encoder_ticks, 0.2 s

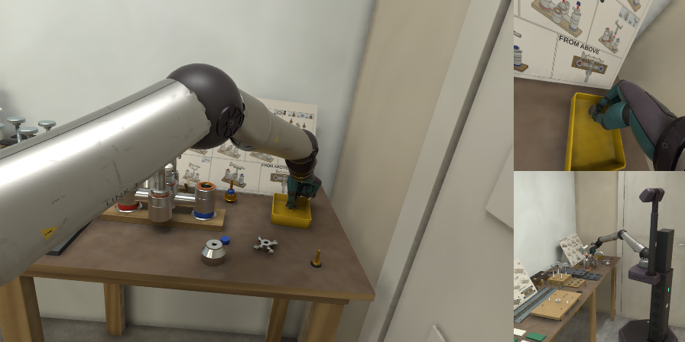R joints 21 71 9 39 2 32 -9, 816 -197 20, 5 8 -100, 98 -21 4, 0, tips 15 39 124, 16 55 125, 6 45 63, -10 43 56, -22 42 51. Torso joints 604. Base. Camera 35 -284 407, 90 23 -36, 29 -95 12
2287,2851,2153,2489,2068,2417,1949,0,15,39,124,16,55,125,6,45,63,-10,43,56,-22,42,51,604,0,0,2048

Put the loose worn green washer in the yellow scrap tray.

2287,2851,2153,2490,2068,2416,1949,0,17,47,121,18,46,122,6,45,62,-10,43,55,-21,42,51,604,0,0,2048
